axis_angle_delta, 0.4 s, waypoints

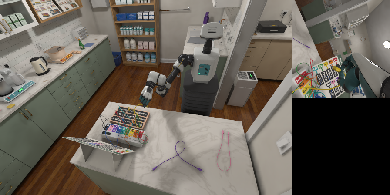R 582 -404 1201, 44 -44 -78, 89 32 32, 0, tips 17 38 106, 19 53 108, 6 45 63, -10 43 56, -22 42 51. Base. Camera 1198 -136 1898, -69 -26 -68, -27 96 -9

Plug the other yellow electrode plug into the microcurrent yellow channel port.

position: 4.7 -6.0 1.2; rotation: -0.38 -0.09 -0.92 14.9; thumb: 0.2 1.2 -0.7; index: 0.2 -1.2 -0.8; middle: 0.0 0.0 0.1; ring: 0.0 0.0 0.0; little: 0.0 0.0 0.1
base: 0.0 0.0 0.0
